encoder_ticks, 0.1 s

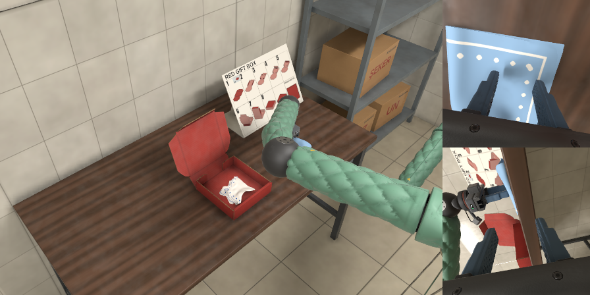R joints 48 50 -105 126 -55 -78 18, 588 -128 6, 98 19 -4, -4 0 -100, 51. L joints 86 12 -108 73 91 -71 -31, 873 -79 34, 0 0 -100, 100 -5 0, 46. Torso joints 709. Base. Camera 147 1037 1214, 52 -52 -68, -71 -70 0
2591,2613,852,3477,1426,1164,2255,51,3026,2185,824,2879,3085,1240,1692,46,709,0,0,2048

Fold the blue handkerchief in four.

2583,2603,851,3461,1394,1155,2260,51,3026,2185,824,2879,3085,1240,1692,46,710,0,0,2048
